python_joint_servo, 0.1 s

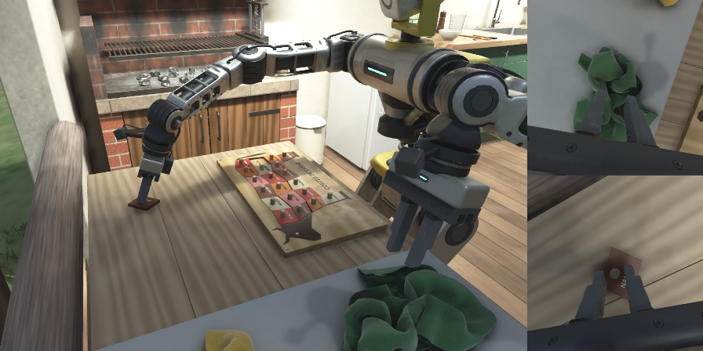R joints 88 6 -108 45 -95 62 53, 658 -93 32, 36 -6 -93, -15 -99 0, 25. L joints 129 103 -108 128 -93 99 33, 314 420 173, 25 4 -97, 15 -99 0, 25. Torso joints 394. Base. Camera 613 746 498, -26 -84 -47, -95 30 0
right.servo_j([1.541, 0.109, -1.892, 0.785, -1.666, 1.075, 0.917])
right.gripper.move(0.025)
left.servo_j([2.243, 1.803, -1.883, 2.233, -1.620, 1.726, 0.584])
left.gripper.move(0.025)
torso.move(0.394)
base.move(0.000, 0.000, 0.000)

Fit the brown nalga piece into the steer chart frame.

right.servo_j([1.525, 0.097, -1.891, 0.751, -1.666, 1.063, 0.899])
